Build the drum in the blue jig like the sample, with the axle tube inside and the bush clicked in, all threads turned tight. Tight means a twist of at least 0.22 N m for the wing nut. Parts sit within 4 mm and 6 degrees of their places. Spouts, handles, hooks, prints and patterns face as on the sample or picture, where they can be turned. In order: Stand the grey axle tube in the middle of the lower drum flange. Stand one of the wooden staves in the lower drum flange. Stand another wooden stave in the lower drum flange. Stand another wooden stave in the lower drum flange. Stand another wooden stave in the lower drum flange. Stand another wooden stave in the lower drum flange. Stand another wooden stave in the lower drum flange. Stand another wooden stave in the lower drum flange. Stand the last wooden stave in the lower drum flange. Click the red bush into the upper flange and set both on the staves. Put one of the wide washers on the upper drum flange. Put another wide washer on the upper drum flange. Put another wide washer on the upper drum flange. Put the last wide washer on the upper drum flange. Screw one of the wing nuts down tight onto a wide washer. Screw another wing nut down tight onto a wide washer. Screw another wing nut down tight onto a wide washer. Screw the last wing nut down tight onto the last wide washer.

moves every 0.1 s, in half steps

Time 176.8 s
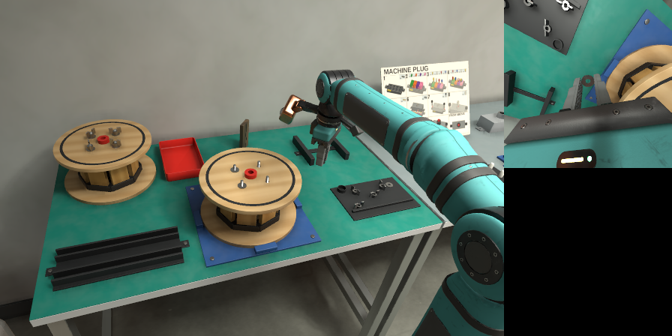C537 R554648456501600500449500414023

R362446468
R364448468
R364446468
R364448470
R366454470
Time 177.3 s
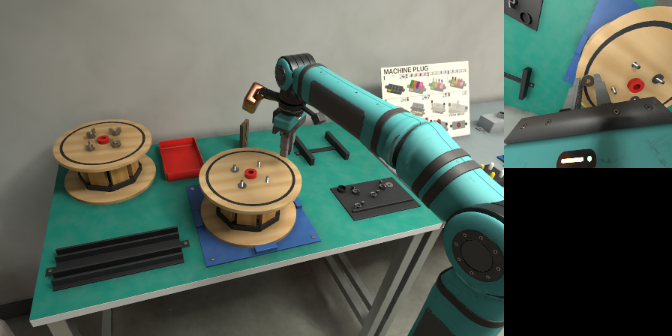C537 R527637450501600500449500414023

R380482472
R400512476
R436536485
R466542491
R488530496
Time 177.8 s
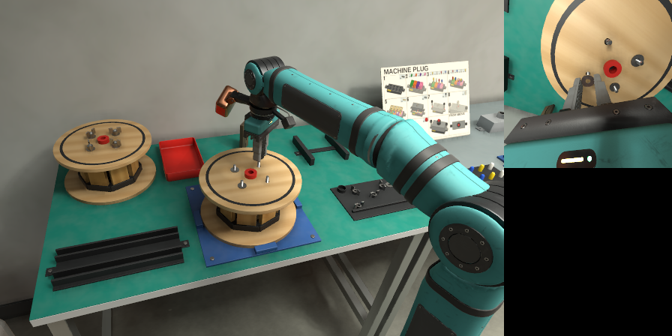C537 R511641447500600500449500414023

hold
hold
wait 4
R504500500
hold
hold
